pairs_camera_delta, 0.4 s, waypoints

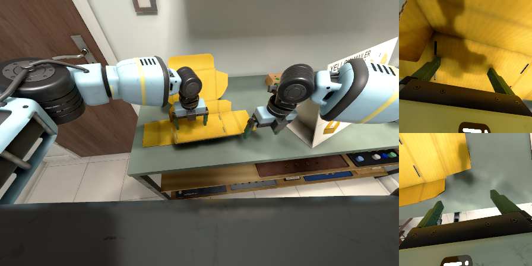R 228 1 492, -1 57 82, 99 -13 10, 110. L -36 -37 580, 0 57 82, 98 -15 11, 110. Base. Head -1 55. Camera 470, 0 -57 -82

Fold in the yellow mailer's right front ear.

R: position x=+0 y=-3 z=+3 rotation rx=-0.1 ry=+0.0 rz=+0.0 | L: position x=-1 y=+8 z=+11 rotation rx=-0.3 ry=+0.2 rz=+0.4 grip=+1 | base forward=+0 left=+0 turn_left=+0.0 | head pan=+0.0 tilt=-0.1
